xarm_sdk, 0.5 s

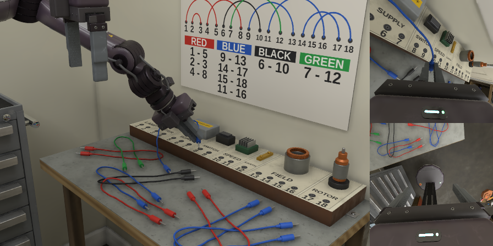R 304 -52 379, 0 0 -100, 0 -100 0, 110. L 664 174 107, 61 -22 -76, 43 -72 55, 11. Base. Camera 106 -675 512, 49 80 -34, 85 -52 0
right.set_servo_cartesian([303.7, -52.3, 379.1, 180.0, 0.1, 0.0])
right.set_gripper_position(850)
left.set_servo_cartesian([663.5, 174.3, 106.5, 144.3, -20.1, 44.9])
left.set_gripper_position(88)
base.move(0.0, 0.0, 0.0)

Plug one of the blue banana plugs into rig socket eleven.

right.set_servo_cartesian([303.6, -52.3, 378.9, 179.9, 0.1, 0.0])
left.set_servo_cartesian([700.7, 122.0, 111.3, 159.6, -61.8, 14.8])
left.set_gripper_position(0)
